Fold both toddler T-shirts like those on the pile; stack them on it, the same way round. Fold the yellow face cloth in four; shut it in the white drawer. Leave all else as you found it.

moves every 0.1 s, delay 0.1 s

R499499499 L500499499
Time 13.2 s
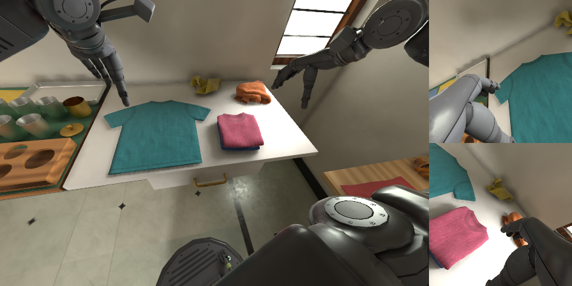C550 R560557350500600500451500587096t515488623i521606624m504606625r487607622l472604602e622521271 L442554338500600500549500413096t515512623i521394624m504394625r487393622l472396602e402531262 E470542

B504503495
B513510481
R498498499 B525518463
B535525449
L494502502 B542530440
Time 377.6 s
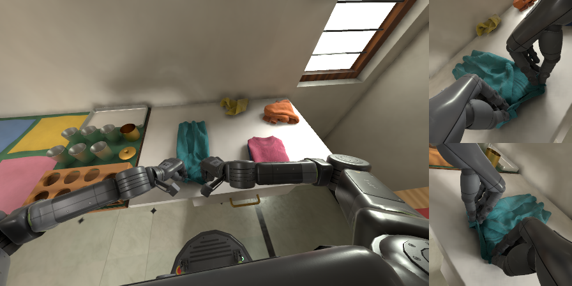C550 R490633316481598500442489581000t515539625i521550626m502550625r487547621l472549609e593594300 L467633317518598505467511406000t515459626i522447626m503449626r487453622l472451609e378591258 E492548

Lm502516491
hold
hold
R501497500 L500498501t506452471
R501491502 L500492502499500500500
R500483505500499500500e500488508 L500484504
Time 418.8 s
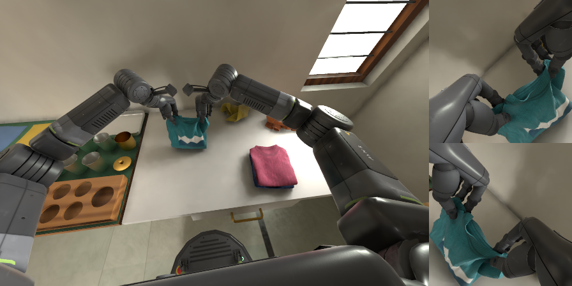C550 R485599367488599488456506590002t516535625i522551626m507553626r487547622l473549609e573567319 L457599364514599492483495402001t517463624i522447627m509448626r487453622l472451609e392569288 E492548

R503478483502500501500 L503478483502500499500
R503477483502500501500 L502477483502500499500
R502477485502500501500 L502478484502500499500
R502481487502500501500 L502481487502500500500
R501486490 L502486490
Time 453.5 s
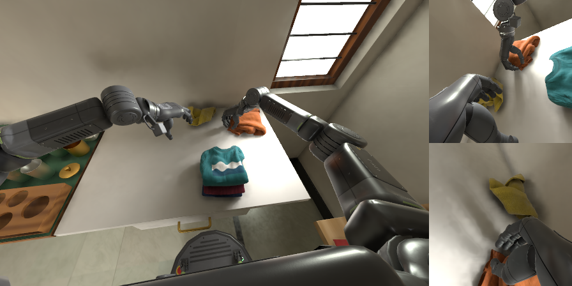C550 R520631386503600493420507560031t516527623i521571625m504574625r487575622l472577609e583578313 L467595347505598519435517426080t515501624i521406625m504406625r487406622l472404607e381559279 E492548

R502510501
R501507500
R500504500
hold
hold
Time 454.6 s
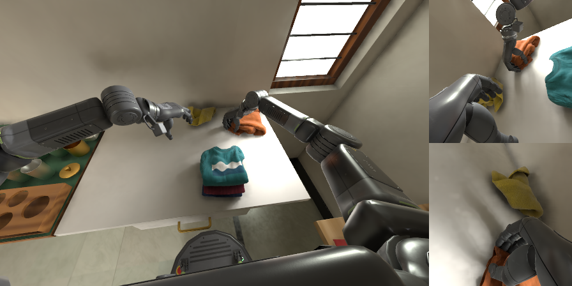C550 R521634387506599491420510559030t515525624i521570625m504570625r487569622l472572609e582579314 L467595347505598519435517426080t515501624i521406625m504406625r487406622l472404607e381559280 E492548

R503501497498500497500t500504500i500496500r500495500l500495500
R502501497498500497500t500504500i500496500m500496500r500495500l501495500
R502501497498500497500t500504500i500496500m500496500r500495500l501494500
R502501497498500497500t500504500i500496500r500495500l500494500
R503501497497500496500t500504500i500496500m500496500r500494500l500495500
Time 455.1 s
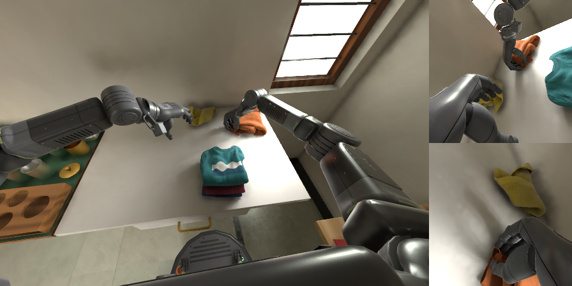C550 R522634386510599488421515559018t515531624i521565625m504564625r487562622l473563609e581578314 L467595347505598519435517426080t515501624i521406625m504406625r487406622l472404607e381559280 E492548

R503501498497500496500t500504500i500496500m500496500r500494500l500494500
R503501498497500496500t500504500i500496500m500496500r500494500l500494500
Rt500504500i500496500m500496500r500494500l500494500
Rt500504500i500496500m500496500r500494500l500494500
Rt500505500i500496500m500496500r500494500l500494500
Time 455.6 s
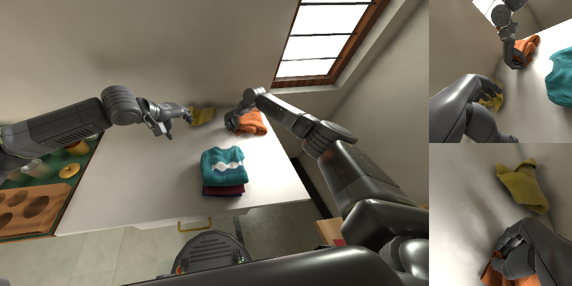C550 R523634385514598485421520558007t515536625i521559625m504558625r487553622l472555610e579577315 L467595347505598519435517426080t515501624i521406625m504406625r487406622l472404607e382559280 E492548

Rt500505500i500496500m500496500r500494499l500494500
Rt500505499i500496500m500496500
Rt500507499i500496500m500496500
Ri500495500m500495500
Rt500504500i500495500m500495500
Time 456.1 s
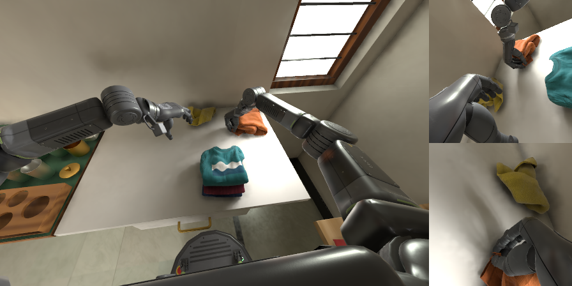C550 R523634385514598485422521558001t515539625i521555626m504554626r487547621l472549610e579577315 L467595347505598519435517426080t515501624i521406625m504406625r487406622l472404607e381559280 E492548

Rt500502499i500494499m500494499
Ri500493498m500493499
Rt501515495i500492497m500496497
Rt503532486i499485493m501493495
R500498498t506546475i498478489m501489493
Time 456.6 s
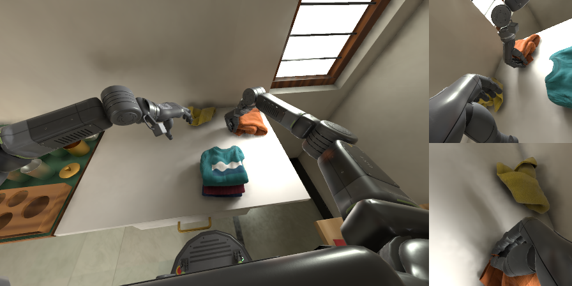C550 R523634385514598485422521558000t515538626i522552626m504551625r487547621l472549610e579577315 L467595347505598519435517426080t515501624i521406625m504406625r487406622l472404607e381559279 E492548

R500494498501500501500t506548472i496476488m501488493
R499489498502500503500i495478488
R499483498503500504500i497476488
R499479497504500504500i497475487
R499477497505500504500
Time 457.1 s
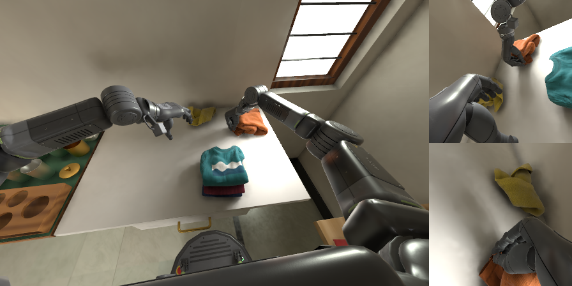C550 R522629385510599488421515559000t513542625i521552626m503552626r487547621l472549610e583576314 L467595347505598519435517426080t515501624i521406625m504406625r487406622l472404607e381559279 E492548

R498478497505500504500e513493497
R497478497504500505500
R497478497504500504500
R497478497504500504500 L500499499
R497480497504500504500
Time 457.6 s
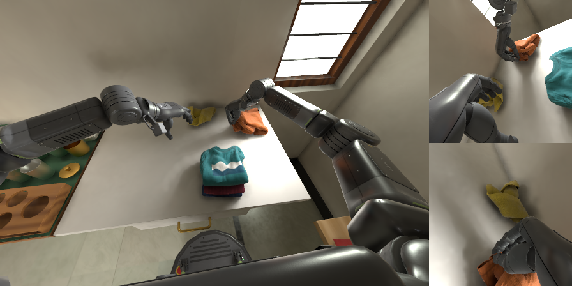C550 R521618384503600496420505560000t513542624i521552626m503552626r487547621l472549610e589573312 L467595347505598519435517426080t515501624i521406625m504406625r487406622l472404607e381558279 E492548

R497484497504500503500
R498489497503500502500
R499494498
hold
hold
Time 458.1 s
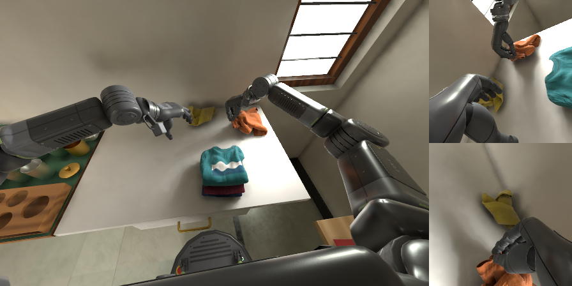C550 R520614383500600500420500560000t513542624i521552626m503552626r487547621l472549610e591572311 L467595347505598519435517426080t515501624i521406625m504406625r487406622l472404607e381559279 E492548

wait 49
R494493498501500501500 L496499496
R488486497503500501500 L492499493
R480477495505500501500 L486499489
R476471494506500502500 L483499487
R477467494507500503500 L481499487
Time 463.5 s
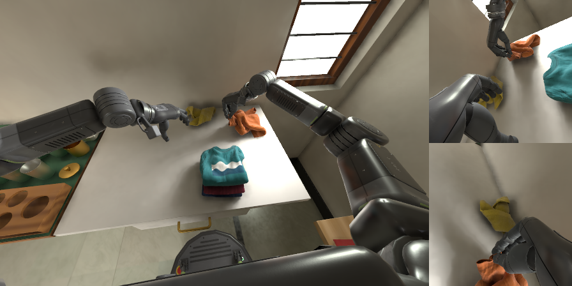C550 R513606382498600505420495560000t513542624i521552626m503552626r487547621l472549610e589570313 L462595344505598519435517426080t515501624i521406625m504405625r487406622l472404607e377558275 E492548

R482466496507501503500 L483499488
R489464497508501503500m502486492e502486502 L486499489
R494463497509501502500 L488499490
R498461496509500502500 L489498491
R498461495509500503500 L489499491
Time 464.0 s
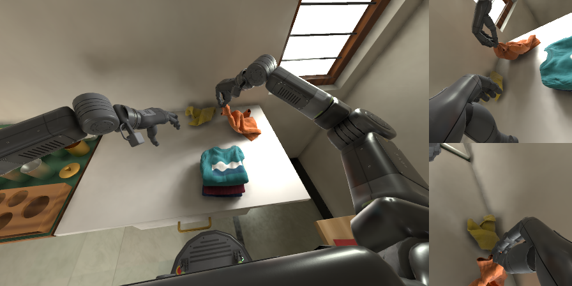C550 R507589381494598520421484559000t515543624i522552626m507554626r487547621l472549610e591564313 L455595339505598519435517426080t515501624i521406625m504405625r487406622l472404607e372558267 E492548

R499460496510501503500 L490499492
R499460496510501503500 L490499492
R499459496509501503500 L491499493
R498459496509501503500 L492499493
R498459496510501503500 L492499493
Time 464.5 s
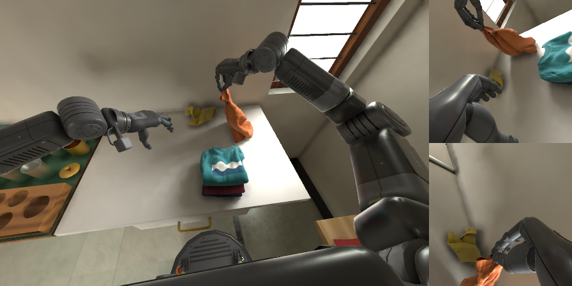C550 R506569381490593535423470557000t515543624i522552626m507554626r487547621l472549610e593559313 L450595336505598519435517426080t515501624i521406625m504405625r487406622l472404607e369558261 E492548

R499460496510501503500 L492499492
R499460495510501503500e502486500 L492499492
R499461495509502503500e502485500 L493499492e495495489
R499460495509502503500 L493499492
R499460495510502503500 L493499493
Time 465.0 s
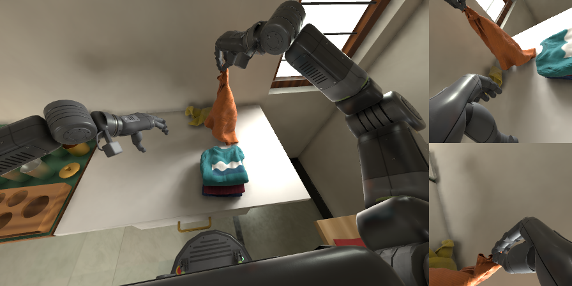C550 R505549379486585550427457553000t515543624i522552626m508554626r487547621l472549610e594553313 L446595332505598519435517426080t515501624i521406625m504405625r487406622l472404607e367556256 E492548

R498461494510502503500 L494499493
R499462494510502503500 L494499493
R499461494510502503500 L494499493
R498461494509502503500 L494499493
R497461495509503503500 L494499494
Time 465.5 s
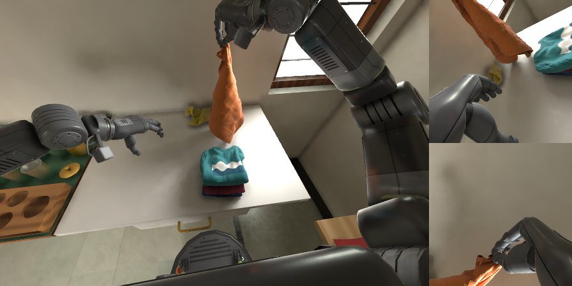C550 R504530378484575564431445547000t515543625i522552626m508554626r487547621l472549610e592547314 L442595329505598519435517426080t515501624i521406625m504405625r487406622l472404607e365556251 E492548

R497461495509503504500 L494499495
R496461494509503504500e493485502 L495499495
R496462493508502504500e494484501 L496498494
R495461493508503504500 L495498494
R494461493508503504500 L495499495
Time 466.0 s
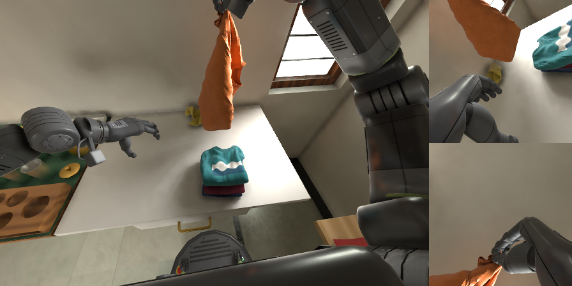C550 R502510376483564575437434541000t515543625i522552626m508554626r487547621l472549610e589540315 L439595327505598519435517426080t515501624i521406625m504405625r487406622l472404607e364556247 E492548

R493462492508503504500 L495500496
R493463492508502504500 L496499496
R494469494507502504500 L497498497
R496477495505502503500 L498499497
R499487497
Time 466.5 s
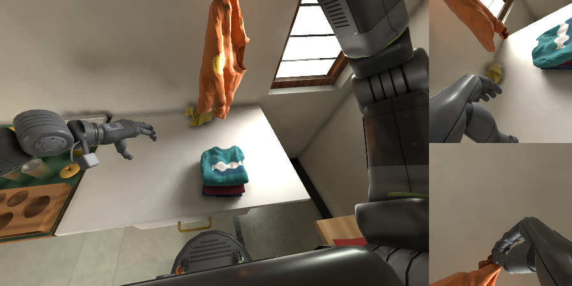C550 R498494373482554582443426536000t515543625i522552626m508554626r487547621l472549610e583534316 L437595326505598519435517426080t515501624i521406625m504405625r487406622l472404607e363556244 E492548

hold
R502499499501500500500
hold
hold
hold
